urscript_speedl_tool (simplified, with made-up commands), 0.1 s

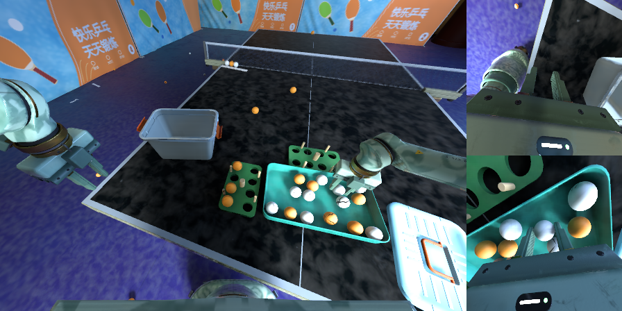R 385 508 269, 0 100 0, 90 0 -44, 38. L -348 340 208, 0 100 0, 22 0 97, 30. Base. Head 0 50. Camera 1299, 0 77 64, 100 0 0

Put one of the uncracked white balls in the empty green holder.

right: speedl(in_tool([0.005, -0.014, -0.120, 0.00, 0.00, 0.00]), a=5)
right: rq_move(170)
left: speedl(in_tool([0.000, 0.000, 0.000, 0.00, 0.00, 0.00]), a=5)
left: rq_move(186)
set_base([0.000, 0.000, 0.00])
set_head([0.00, 0.00])
